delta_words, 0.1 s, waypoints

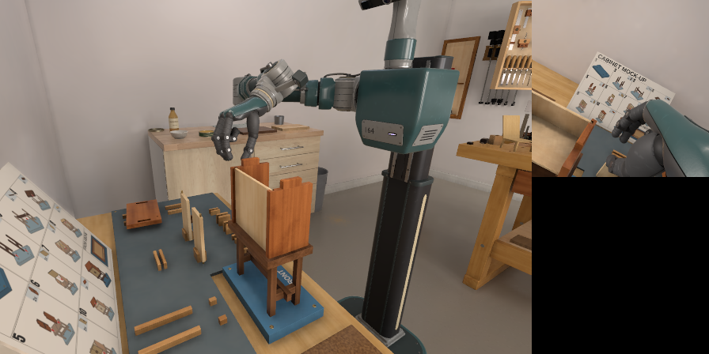R -62 146 573, -9 95 -31, -84 -24 -49, 24, tips 15 27 125, 23 66 126, 6 66 125, -10 40 66, -21 39 60. Base. Camera 418, 1 32 95, 100 -2 0

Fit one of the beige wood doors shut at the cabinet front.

R left 56 down 46 away 6 tipaway 1 tipright 3 close 10t500509498i500495499m500496499r500499499l500501499 B501500499
